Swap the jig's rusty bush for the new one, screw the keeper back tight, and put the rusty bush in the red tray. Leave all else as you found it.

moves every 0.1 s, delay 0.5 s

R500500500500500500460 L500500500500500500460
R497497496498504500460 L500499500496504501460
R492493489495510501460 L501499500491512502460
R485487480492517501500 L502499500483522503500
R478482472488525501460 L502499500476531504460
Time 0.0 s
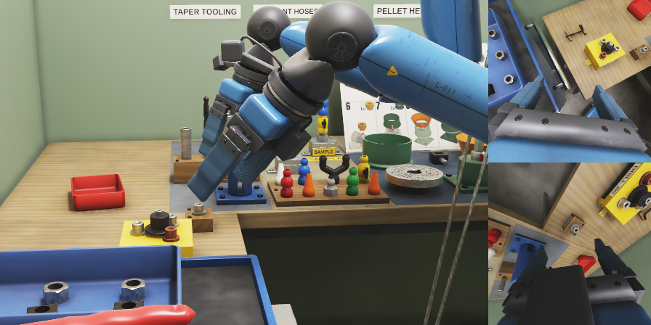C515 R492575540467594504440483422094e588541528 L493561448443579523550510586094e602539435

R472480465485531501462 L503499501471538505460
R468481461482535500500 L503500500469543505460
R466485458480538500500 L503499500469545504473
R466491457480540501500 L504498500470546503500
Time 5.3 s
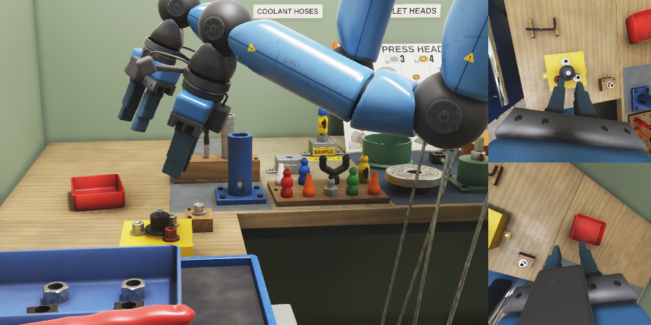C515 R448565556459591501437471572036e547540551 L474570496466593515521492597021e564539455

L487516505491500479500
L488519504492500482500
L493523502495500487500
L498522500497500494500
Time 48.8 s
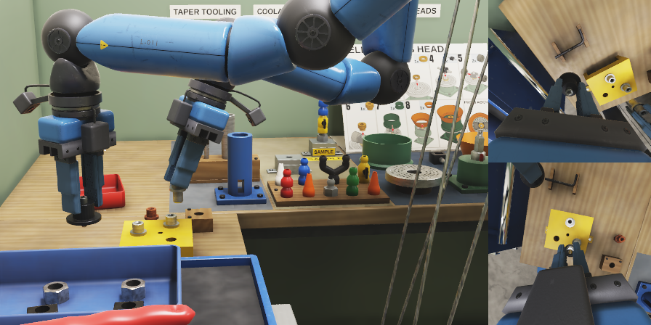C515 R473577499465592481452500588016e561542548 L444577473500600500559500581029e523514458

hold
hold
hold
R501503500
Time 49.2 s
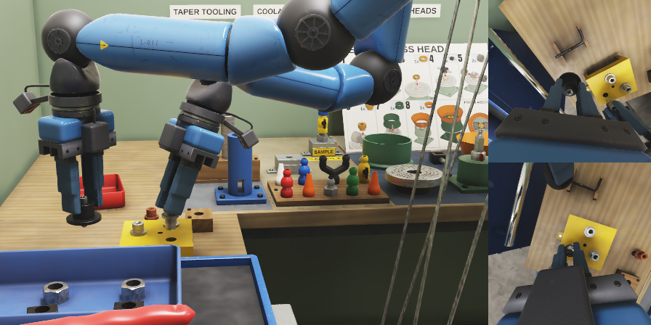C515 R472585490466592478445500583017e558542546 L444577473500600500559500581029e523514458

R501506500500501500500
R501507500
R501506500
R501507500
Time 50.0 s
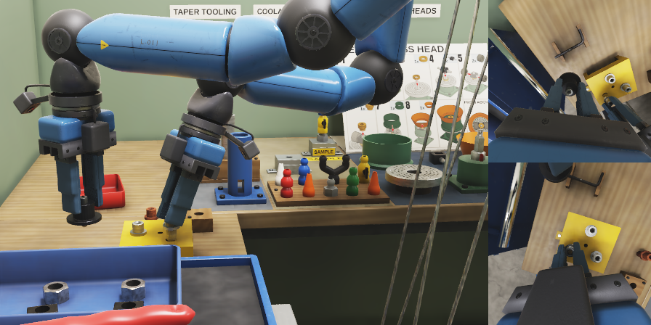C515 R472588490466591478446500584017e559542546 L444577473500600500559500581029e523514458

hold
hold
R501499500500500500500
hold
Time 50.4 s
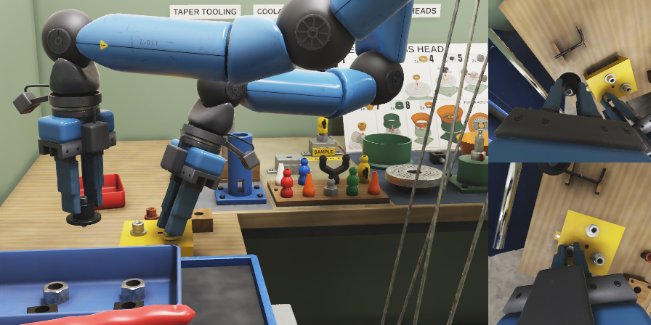C515 R472593490465591478446500584017e559542546 L444577473500600500559500581029e523514458

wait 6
R501499500500500500520
hold
hold
hold
hold
hold
R500498500
R502491501500500499500
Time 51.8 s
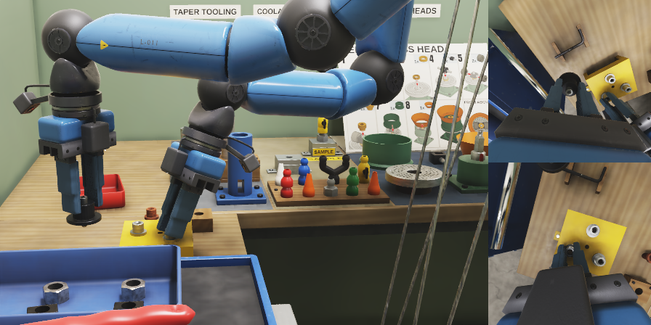C515 R472593490465591478446499584017e560542547 L444577473500600500559500581029e523514458

R503483502
R504474504501500499500
R503469509
R496470521502499501500
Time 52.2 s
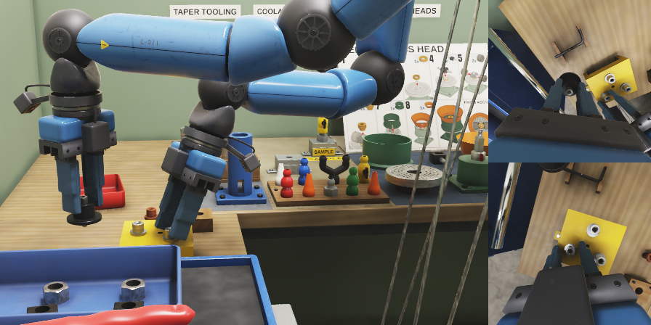C515 R472593490465591478446500584037e560542547 L444577473500600500559500581029e523514458

R490476533504498502500
R484483543506498502500
R481489548507498502500
R479491550507497502500
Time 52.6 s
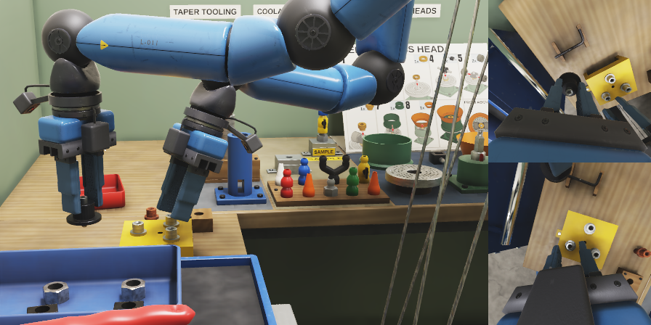C515 R473584491466592479446500584037e560542547 L444577473500600500559500581029e523514458

R479490550507497502500 L502499502
R479490549507498502500 L508499509501500500500
R480490550508498502500 L517498517503500499500
R480490550508498503500 L527498528504500498500
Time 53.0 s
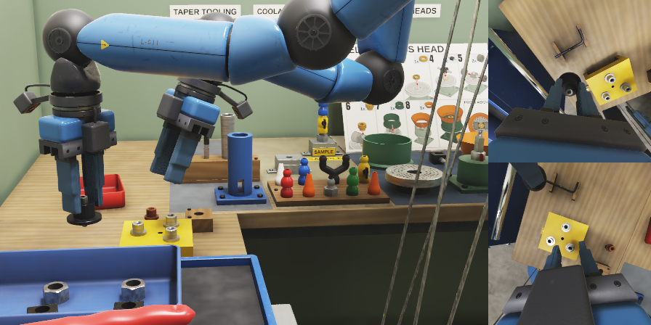C515 R468575507465592484443493582037e560542548 L444577473500600500559500581029e523514458

R480490549507498503500 L534497536505500497500
R482491545506498502500 L539497541506500497500
R485492539506498501500 L538500539506500497500
R489494528505499501500 L528510528505500498500
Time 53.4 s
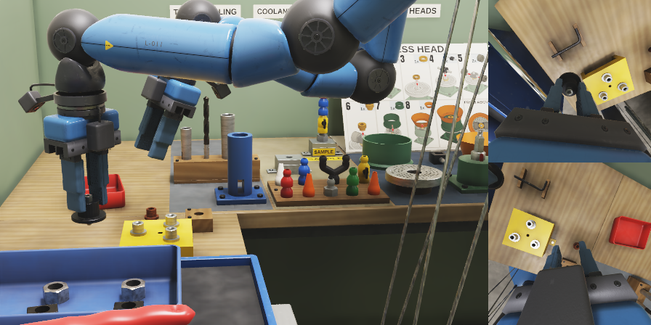C515 R459570529463592491440483578037e556541549 L447577476500600501559499581029e524515458

R492496518 L516518516
R496498507 L507520506
R499499501501500500500 L501518501
L500512500
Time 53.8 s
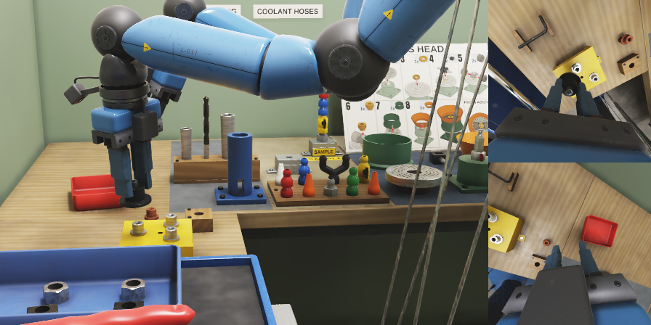C515 R451566549460592498438474574037e550541550 L462576492504600509559490580029e534523461

L500505500
L500503500
L500503499
L499501498
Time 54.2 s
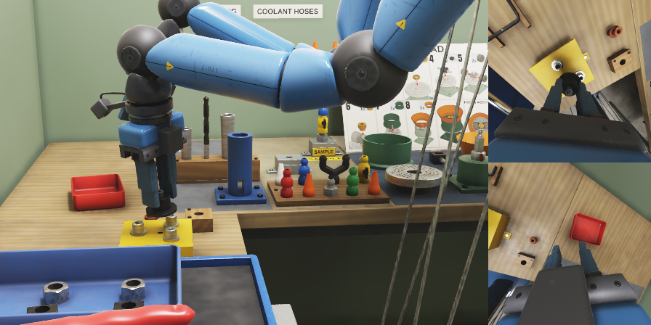C515 R448565556460591501438471573037e547540552 L468584498505599512559487580029e540527463

L499500497
L499501498497500501500
L500501500494500503500
L501500502492500504500
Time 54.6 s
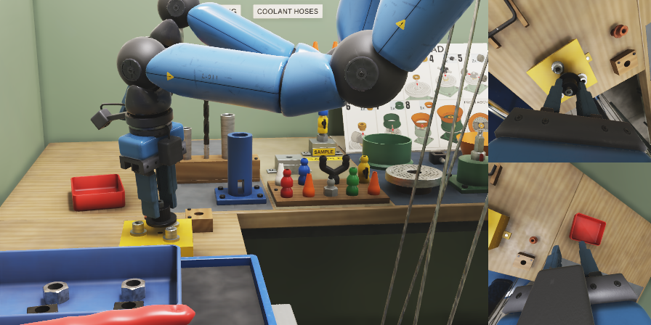C515 R449565556460591502438471573037e547540552 L468587498505599512559487580029e540527463

L502500502492500504500
L502500502495500502500
L501500500
hold
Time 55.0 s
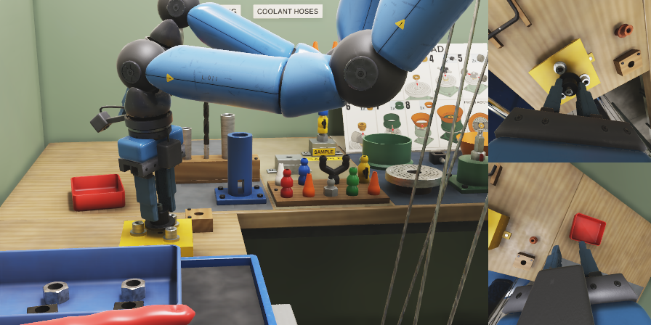C515 R448565556460591502438471573037e547540552 L468588497504599509559490580029e540527463

hold
hold
hold
hold
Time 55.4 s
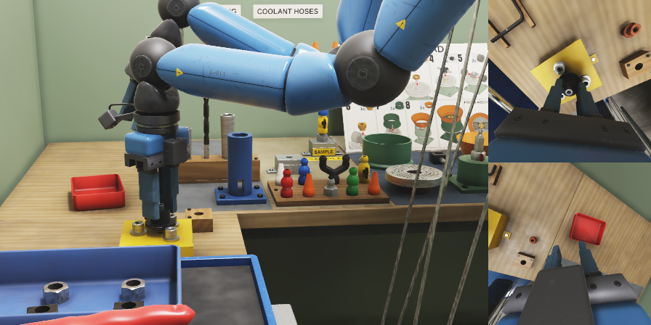C515 R449565556460591502438471573037e547540552 L468588498500600500559500581029e541527465

L500500501
hold
L500500500
L500501500
L501502500
L500501500499500500500
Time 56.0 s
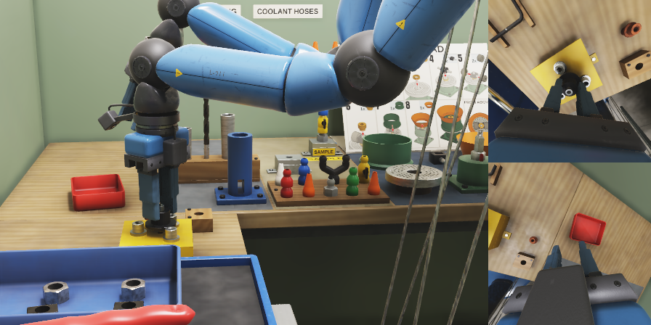C515 R449565556460591502438471573037e547540552 L468588498500600500559500581029e541527465

L500502500
L500503500
hold
L501501500500500500510
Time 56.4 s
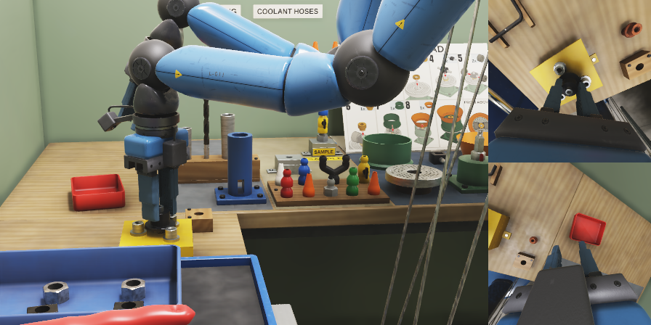C515 R448565556460591502438471573037e547540552 L468589498500600500559500581029e541527465

L501501500500500500507
hold
hold
hold
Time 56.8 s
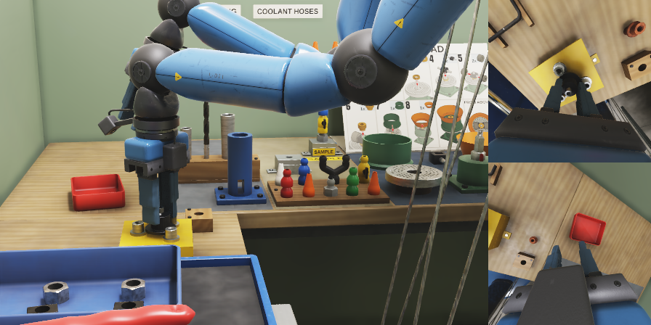C515 R449565556460591502438471573037e547540552 L468590498500600500559500581029e541527466

L500500500
L500499500
L500495500
L500491500
L500489500
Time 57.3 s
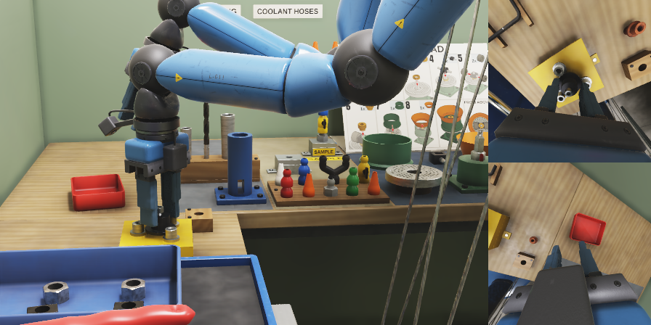C515 R449565556460591502438471573037e547540552 L468591498500600500559500581036e541527465

L500491500500500500464
L500495500
L500498500
hold
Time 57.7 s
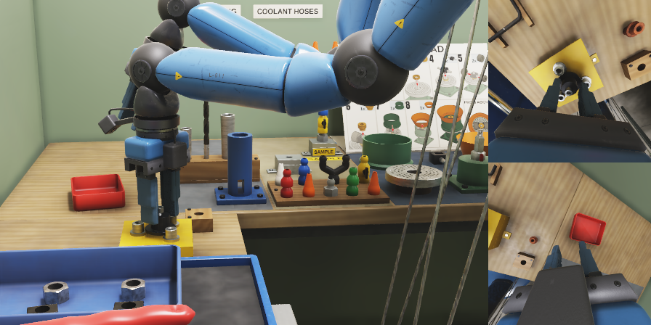C515 R449565556460591502438471573037e547540552 L468589498500600500559500581036e541527465

hold
hold
hold
hold
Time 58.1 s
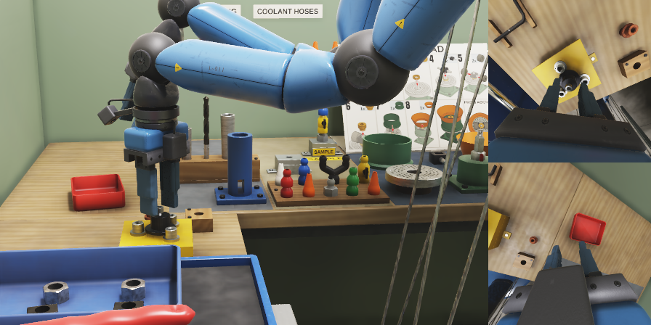C515 R449565556460591502438471573037e547540552 L468586498500600500559500581036e541527465

L501500501500504500500
L501500501500525500500
L501500501500547500500
L501500501500557500500
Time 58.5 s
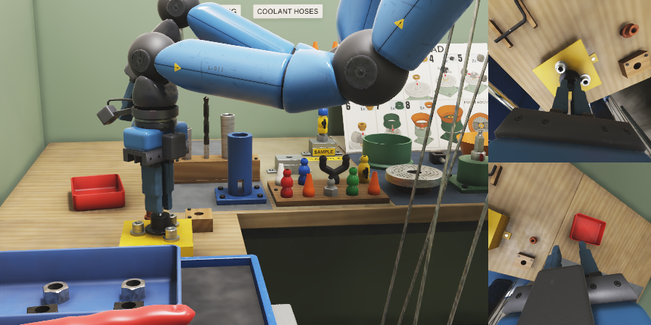C515 R448565556460591502438471573037e547540552 L468586497500600500559500581011e541527465

L501500501500559499500
L501500500500558499500
L500500500500559500500
L500500500501559500500
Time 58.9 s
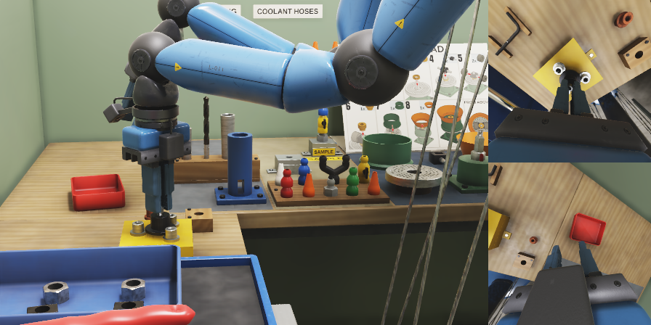C515 R449565556460591502438471573037e547540552 L468586498500600499578501563010e541527465

L500500501500559500500
L499500501500559500500
L499500501500559500500
L499500501500559500500
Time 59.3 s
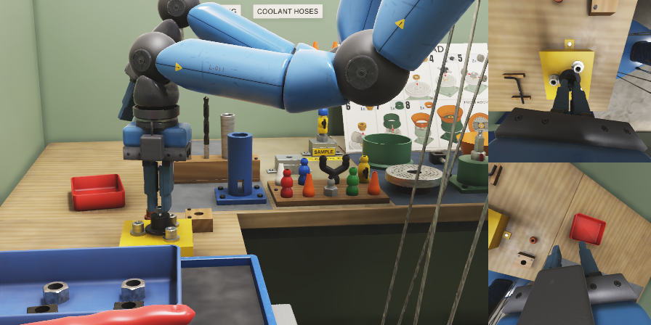C515 R449565556460591502438471573037e547540552 L468586498500600499598500479010e541527465

R499500501 L499500501500559500500
L499500502500559500500
L499500502500559500500
L499500502501559500500
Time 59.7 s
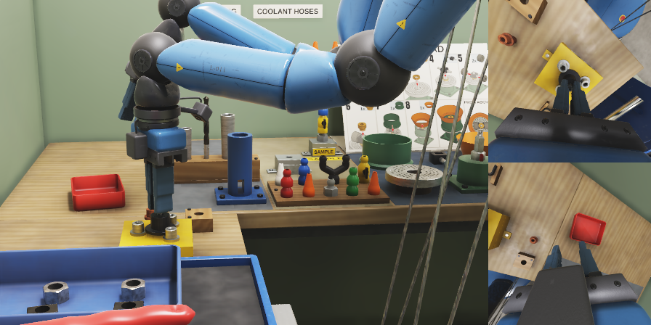C515 R449565556460591502438471573037e547540552 L468586497500600500545500411010e541527465

L499500502501559500500
L499500503500559500500
L499500503500559500500
L499500503501559500500
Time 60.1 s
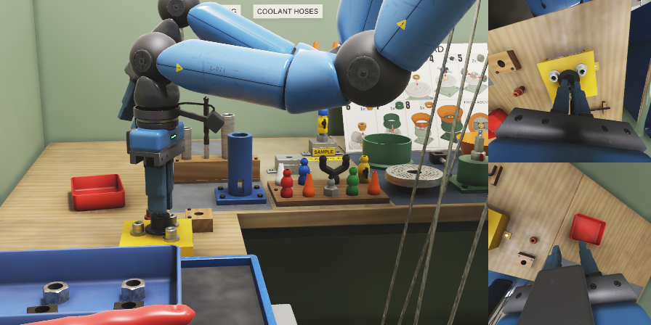C515 R449565556460591502438471573037e547540552 L468586497500600500458500409010e541527465

L500500503501559500500
L500500503501559500500
L500500503501559500500
L501500503501559500500
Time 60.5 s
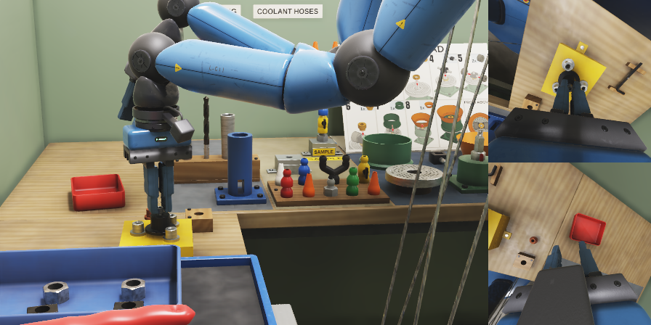C515 R448565556460591502438471573037e547540552 L468586497500600499403500476010e541527465

L501500503500559500500
L501500503500559500500
L501500503500555499511
L501500502500536499500
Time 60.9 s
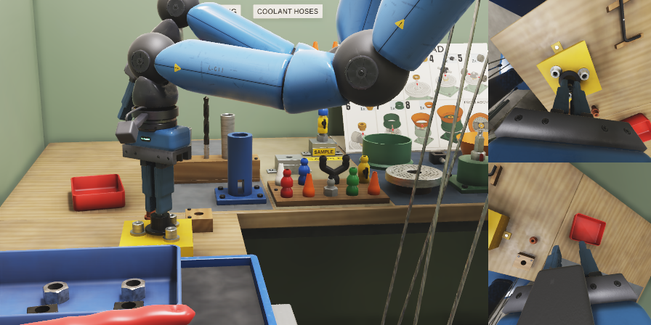C515 R448565556460591502438471573037e547540552 L468586497500600500420500560010e541527465

L502500502501511500500
L501500501501479500500
L500500500500454500500
L500500499500443500500
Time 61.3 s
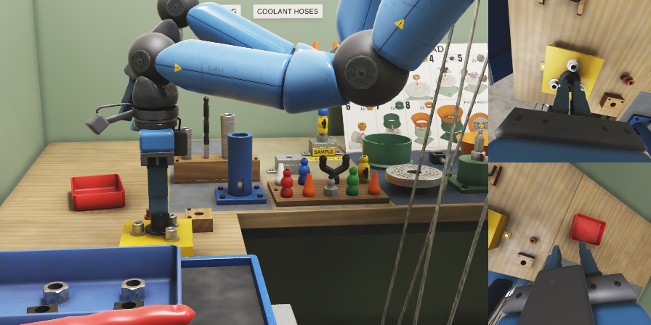C515 R448565556460591502438471573037e547540552 L468586497500600499497501600010e541527465

L500500499500441500500
L500500500500441500500
L500500500500441500500
L500499500500441500500
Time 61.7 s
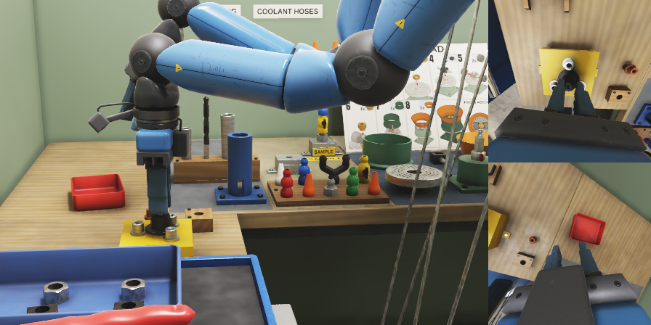C515 R449565556460591502438471573037e547540552 L468586498500600500494500600021e541527465

L500499500500441500500
L500500500500441500500
L500500500500441500500
L500500500500441500500
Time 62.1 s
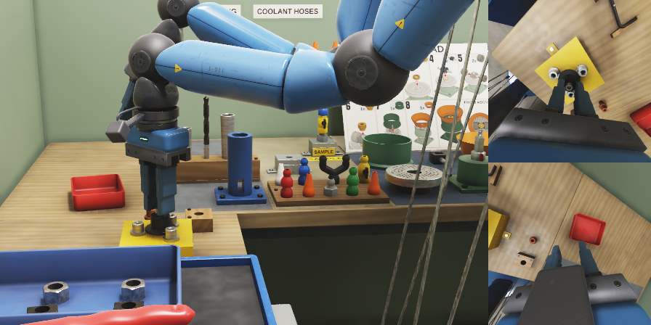C515 R448565556460591502438471573037e547540552 L468587498500600500418500558021e541527465

L501500500500442500500
L501499500500442500500
L500499500500441500500
L500500500500441500500
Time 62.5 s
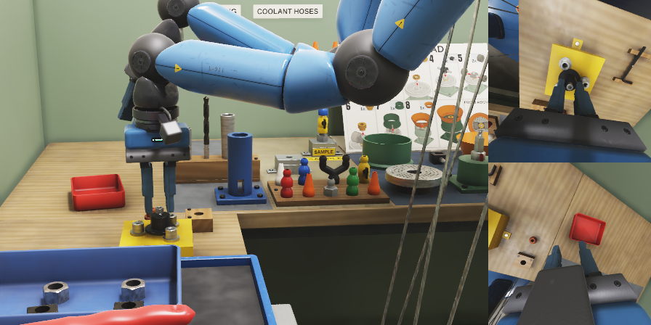C515 R448565556460591502438471573037e547540552 L468587498500600500404500472021e541527465

L500500500500441500500
L500500500500441500500
L500500500500441500500
L500500500500441500500
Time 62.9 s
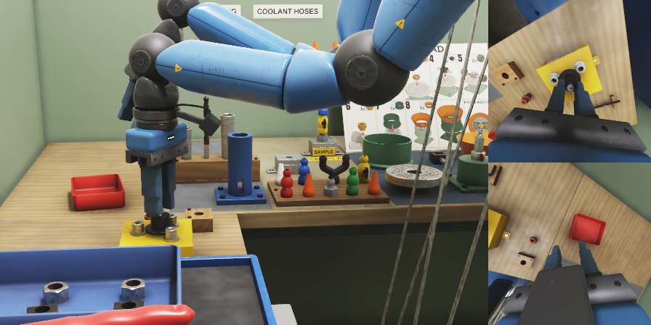C515 R448565556460591502438471573037e547540552 L468586498500600500461500408021e541527465

L500499500500441501500
L500499500500441501500
L501500500500441500500
L501500500500441500500
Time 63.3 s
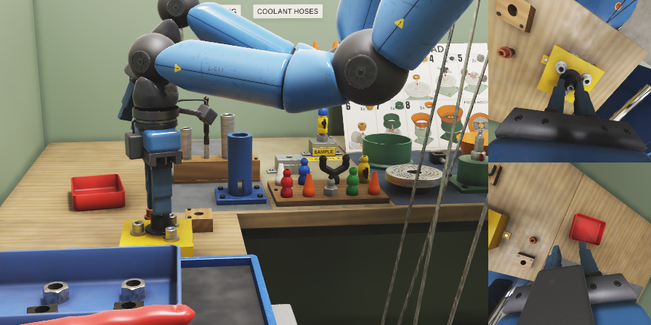C515 R448565556460591502438471573037e547540552 L468587498500600500547500412021e541527465

L500500500500441500500
L500500500500441500500
L500499500500445500479
L500499500500465500500
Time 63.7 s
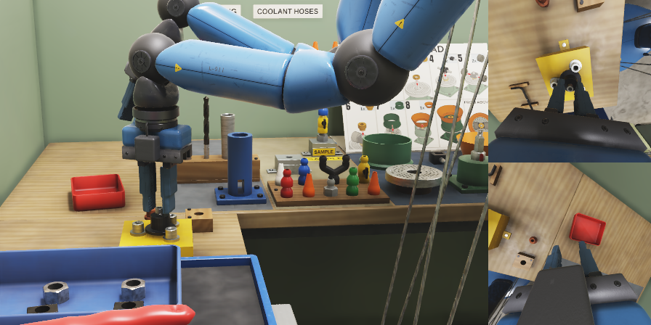C515 R448565556460591502438471573037e547540552 L468587498500600500598500482021e541527465

L500499500500485501500
hold
hold
L501500501500500500500
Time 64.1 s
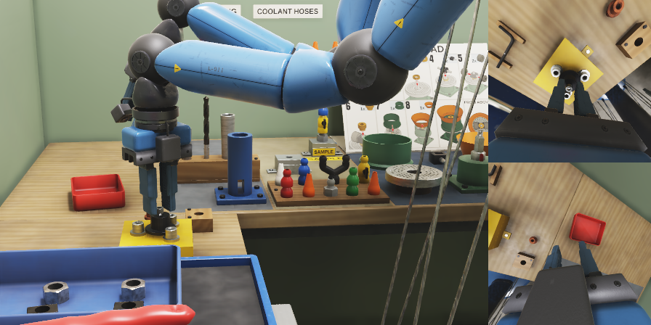C515 R448565556460591502438471573037e547540552 L468587498500600500576500565021e541527466

hold
hold
hold
L501500501500525499500
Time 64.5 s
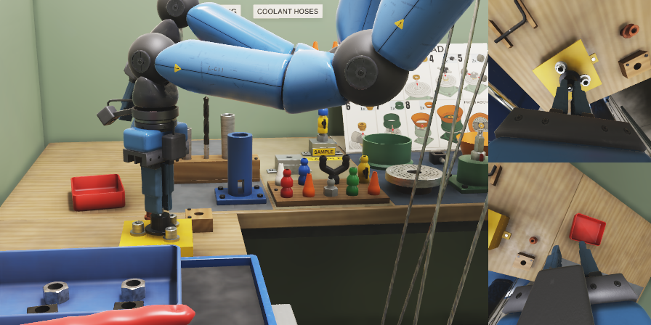C515 R448565556460591502438471573037e547540552 L468587497500600500559501581012e541527465

L501500501500550500500
L501500501500559500500
L501500500500559500500
L501500500500559500500
L500500500500559500500
L500500500500558500500
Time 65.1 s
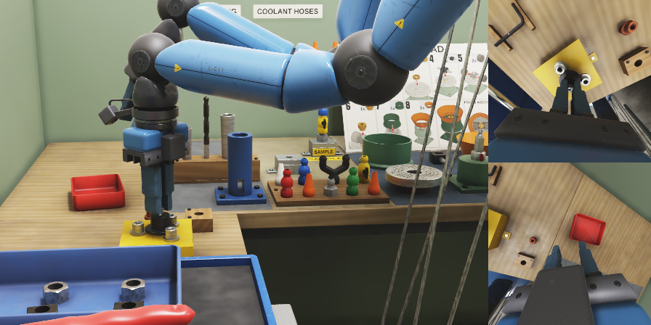C515 R448565556460591502438471573037e547540552 L468587498500600500570500571012e541527466

L500500500500559500500
L499500501500559500500
L499500501500559500500
L499500501500559500500
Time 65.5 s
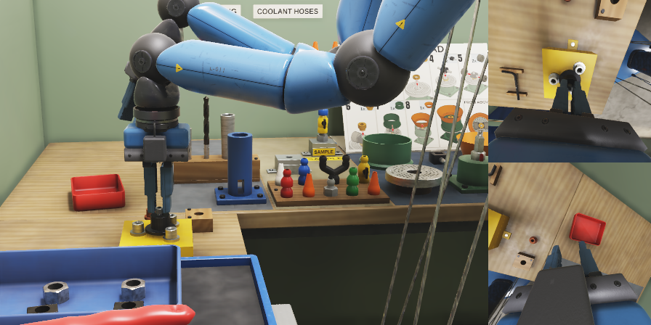C515 R448565556460591502438471573037e547540552 L468587498499600500599500490012e541527465

L499500501500559500500
L498500502500559500500
L498500502500559500500
L498500502500559500500
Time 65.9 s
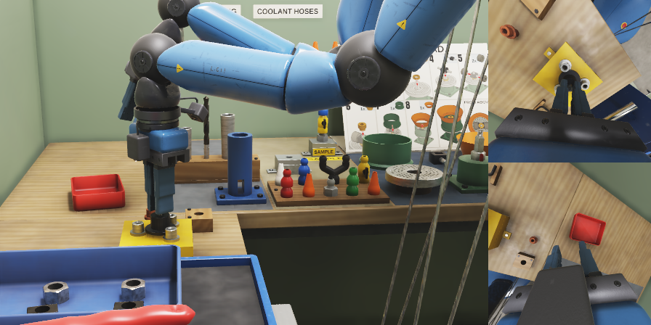C515 R449565556460591502438471573037e547540552 L468587497500600500554500416012e541527465

L499500503501559500500
L499500503501559500500
L499500503501559500500
L499500503501559500500
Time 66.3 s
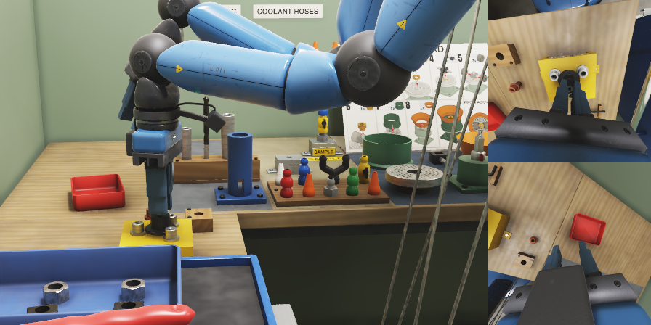C515 R449565556460591502438471573037e547540551 L468587497500600500469500405012e541527465

L500500503501559500500
L500500503501559500500
L501500503501559500500
L501500503501559500500
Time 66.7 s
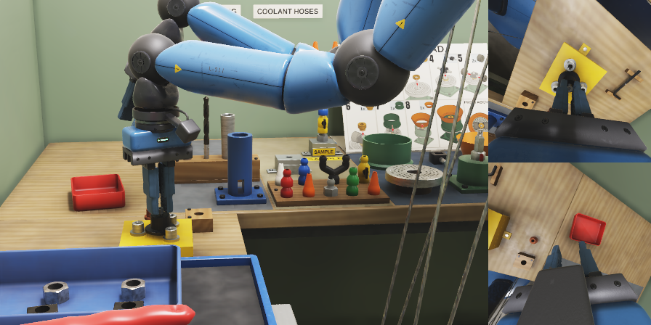C515 R448565556460591502438471573037e547540551 L468587497500600500406500465012e541527465

L501500503500559500500
L501500503500559500500
L502500503501555499510
L502500502501536499509
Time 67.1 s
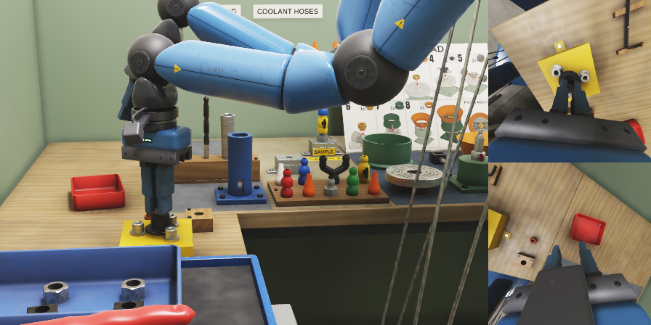C515 R448565556460591502438471573037e547540552 L468587497500600499414500552012e541527465

L502500502500511500500
L502500502500479500500
L502500502501453499500
L501500500500442500500
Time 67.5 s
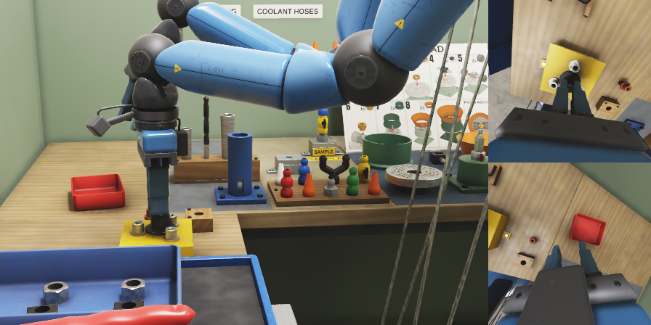C515 R448565556460591502438471573037e547540552 L467587497499600499486501599012e541527465

L500500500500441500500
L500500500500441500500
L499500499500441500500
L500500500500441500500
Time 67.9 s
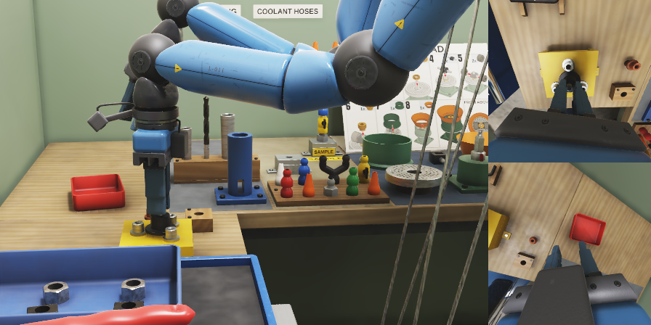C515 R448565556460591502438471573037e547540552 L468587498500600500505500600021e541527465

L500500500500441500500
L500499500500441500500
L500499500500441500500
L500500500500442500500
